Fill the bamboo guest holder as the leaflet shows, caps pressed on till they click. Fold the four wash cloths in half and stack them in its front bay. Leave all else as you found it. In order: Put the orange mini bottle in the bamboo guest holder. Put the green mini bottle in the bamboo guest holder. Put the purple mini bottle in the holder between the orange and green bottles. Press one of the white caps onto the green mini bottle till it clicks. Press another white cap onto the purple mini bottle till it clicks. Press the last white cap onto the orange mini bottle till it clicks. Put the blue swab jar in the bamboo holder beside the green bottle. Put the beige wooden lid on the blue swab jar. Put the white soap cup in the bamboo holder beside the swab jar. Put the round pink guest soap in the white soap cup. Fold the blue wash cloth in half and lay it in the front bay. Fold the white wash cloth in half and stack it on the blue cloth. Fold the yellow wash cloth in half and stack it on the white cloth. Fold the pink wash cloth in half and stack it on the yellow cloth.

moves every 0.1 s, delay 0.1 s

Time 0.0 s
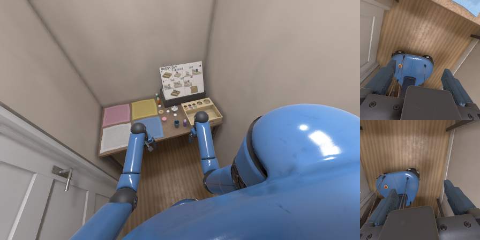C551 R529690361500600500587500549094e538654285 L445693344500600500587500549094e446641264

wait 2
B503500499
B506499499
B508498498
B510498497
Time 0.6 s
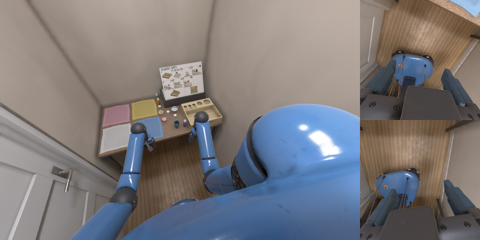C551 R529689361500600500587500549094e538654286 L445693345500600500587500549094e446641265

B513498497
B516498496
B518497495
B520497495
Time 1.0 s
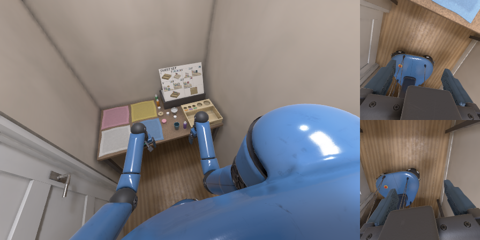C551 R529690361500600500587500549094e538654286 L445693344500600500587500549094e446641266

B522497495
B524496494
B526495493
B528495493
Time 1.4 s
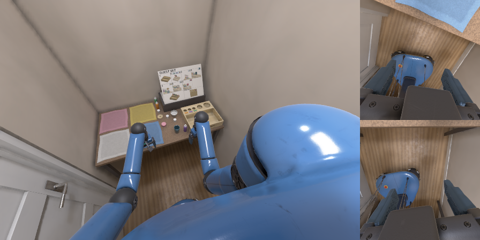C551 R529689361500600500587500549094e538654287 L445693344500600500587500549094e446641266

B530496493
B531495492
B533495491
B534494491
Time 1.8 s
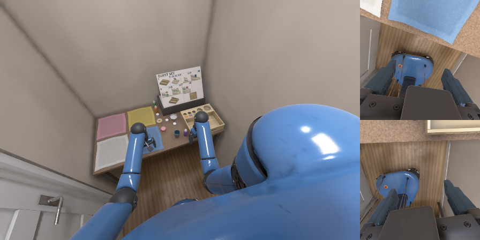C551 R529690361500600500587500549094e538654285 L445693344500600500587500549094e446641265

B535494491
B535494491
B536494491
B537494491
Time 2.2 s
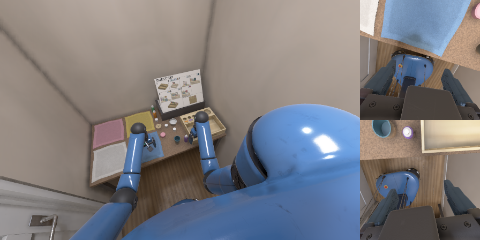C551 R529690361500600500587500549094e538654287 L445693344500600500587500549094e445641267

B537494491
B537494491
B538494491
B537494490
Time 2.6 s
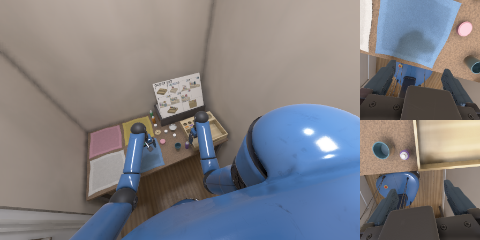C551 R529690361500600500587500549094e539654285 L445693344500600500587500549094e446641264

B537494490
B536494491
B535494491
B534495491
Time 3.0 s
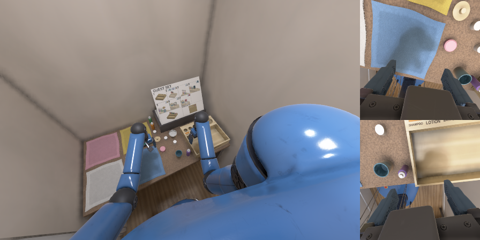C551 R529690361500600500587500549094e539654285 L445693344500600500587500549094e446641264

B534495492
B532495492
B530495492
B529495493
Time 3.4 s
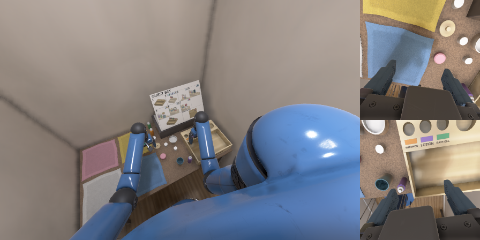C551 R529690361500600500587500549094e539654285 L445693344500600500587500549094e446641264

B528495493
B525496493
B523497494
B521497495
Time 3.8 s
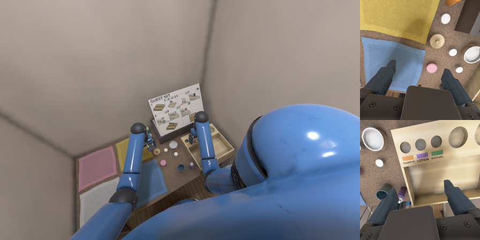C551 R529690361500600500587500549094e538654285 L445693344500600500587500549094e446641264

B519497495
B517497496
B515498497
B512498497
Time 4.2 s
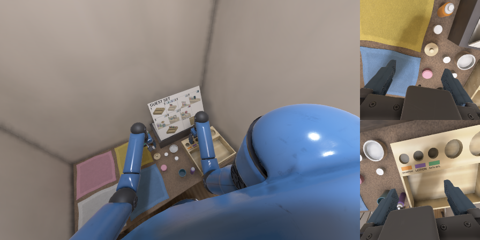C551 R529690361500600500587500549094e539654285 L445693344500600500587500549094e446641264

B509498497
B506499498
B504500499
hold
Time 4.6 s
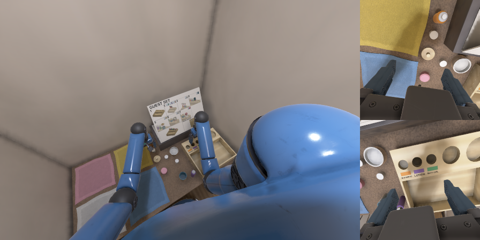C551 R529690361500600500587500549094e538653285 L445693344500600500587500549094e446641264

R500499499
hold
hold
hold
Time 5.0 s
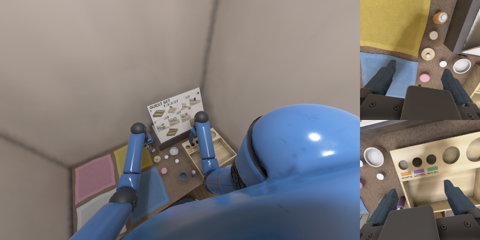C551 R529690361500600500587500549094e539654285 L445693344500600500587500549094e446641265

R500502500 L500502500
R500509500e500509500 L500509500e500509500
R500517499e500518500 L500517499e500518500
R500522499e500522500 L500522500e500522500
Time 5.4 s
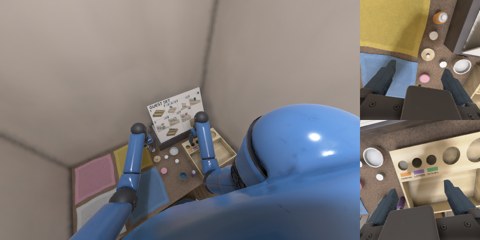C551 R529690361500600500587500549094e538654285 L445694344500600500587500549094e446641265

R500523500e500521500 L500523501e500521500
R500521500e500520500 L500521500e500520500
R500515500e500519501 L500515499e500519500
R500507500e500511502 L500507499e500512500
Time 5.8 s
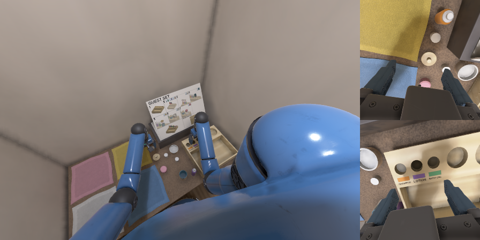C551 R529691361500600500587500549094e539655285 L445694344500600500587500549094e446642264

hold
L500499500
hold
hold
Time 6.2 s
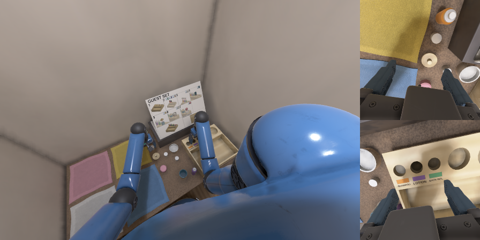C551 R529690361500600500587500549094e539654285 L445693344500600500587500549094e446641265

R492499498501501501497 L496500494
R482498496503501501492 L492500487
R471497493504502502500 L486500478
R463496490505503503486 L482500471
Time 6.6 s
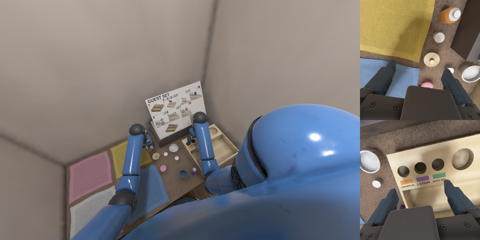C551 R525689360499600502588500548094e538654283 L443693341500600500587500549094e445642261

R459496489506503503500 L480501469
R458496490507502503494 L480501469
R459497491507502503500 L481500470
R459496491506503504494 L481500470
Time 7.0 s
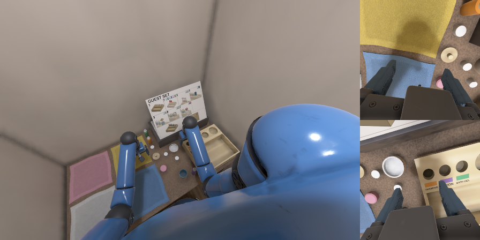C551 R506687356495599513590499544074e537655278 L434693327500600500587499549094e443649247

R459496491506503504500 L481501470
R459497492506503503495 L481501470
R458498495506503503500 L481500469
R458500498507503504495 L481500468
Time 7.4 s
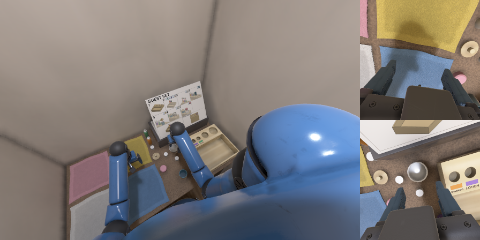C551 R489686352492597521592499540063e535655276 L426694315500600500587499549094e442652238

R458502501507503504500 L481500469
R458503505507504503496 L482500469
R459505509507504503500 L483500469
R460507512507503503496 L483500469
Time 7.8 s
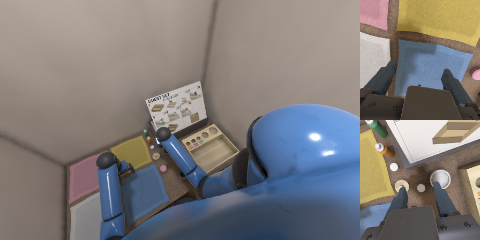C551 R468687353489594533594499534054e528653280 L417694299500600500587499549094e443655225

R462509515507504503500 L483500468
R464510517506504503500 L483500469
R467509516506503502500 L485500472
R472507514506503502496 L487500476499499501500
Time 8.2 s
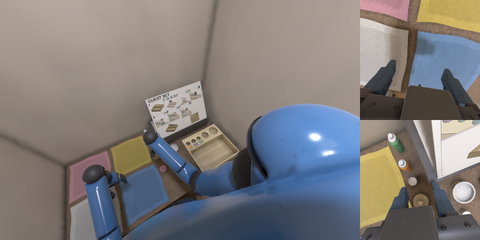C551 R453691359488590542596500529050e521652284 L410694287501600500587499549094e445655218

R479506511504502502500 L491500481
R486504508502501501500 L494500487
R494502504 L497500494500500500500
R499500501501500501500 L499500499
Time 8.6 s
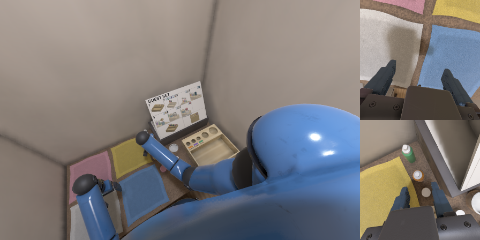C551 R443694364488587548597500525046e514649288 L406694278500600500587500549094e448655213

L500500500
R501499500500500500500
hold
R500501501
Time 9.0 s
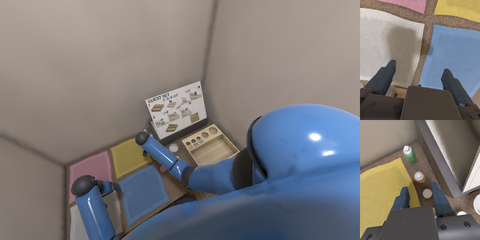C551 R443694364487587548597500525046e514649288 L405694278500600500587500549094e448655213

R499505503
R499509506
R498515509
R497521511
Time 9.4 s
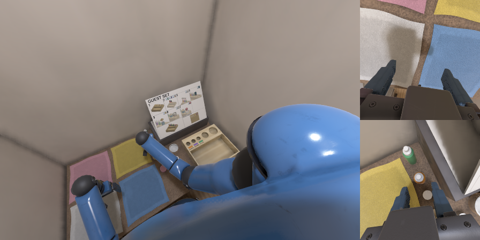C551 R442696366487587548597500525046e514649289 L406694278500600500587500549094e448655213

R497522512
R497522513
R498520512
R498516510
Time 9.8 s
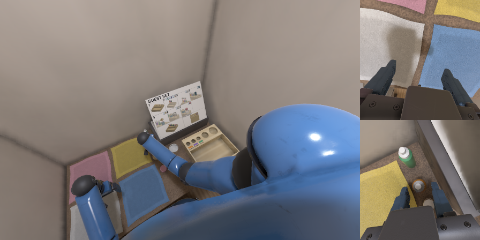C551 R441707372488587548597500525046e509646294 L406694278500600500587500549094e448655213

R498513506
R499508504
R500504502
hold
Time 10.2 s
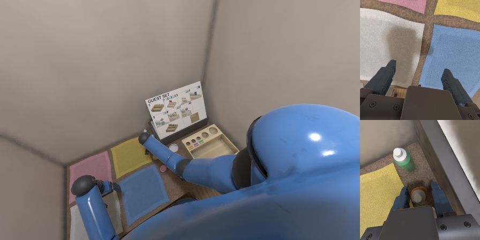C551 R440712375487587548597500525046e508644296 L406694278500600500587500549094e448655213

hold
hold
R500500500500500500493
hold
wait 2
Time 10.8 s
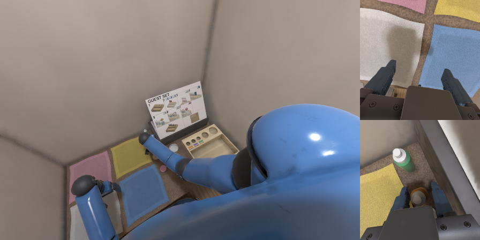C551 R440712375487587548597500525039e508644296 L406694278500600500587500549094e448655213

R500499500500500500493
hold
R500500500500500500493
hold
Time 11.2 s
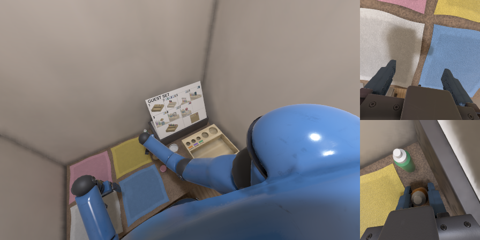C551 R440712375487587548597500525029e507644296 L406694278500600500587500549094e448655213

R501500500500500500493
hold
R500500500
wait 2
R500492498
R501482495
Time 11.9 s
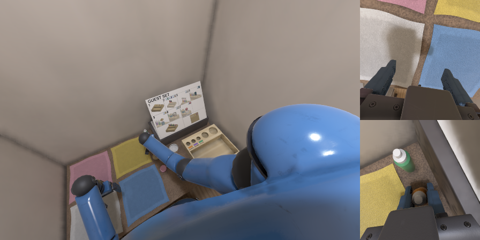C551 R440712375487587548597500525029e507644296 L406694278500600500587500549094e448655213

R504473489
R509469482
R515473475
R521481470
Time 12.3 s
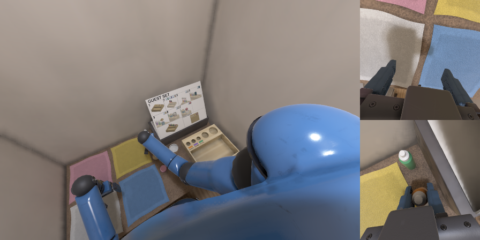C551 R442702370487587548597500525029e512647291 L406694278500600500587500549094e448655213

R524485468
R525486468
R530487473
R535489479
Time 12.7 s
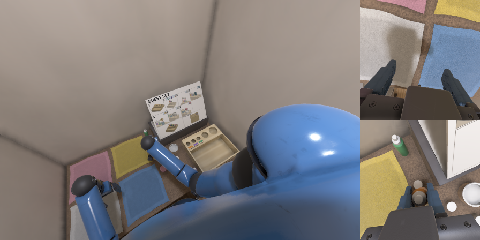C551 R452694356487587548597500525029e524653281 L406694278500600500587500549094e448655213

R539491487
R541493494
R542496500
R543497505
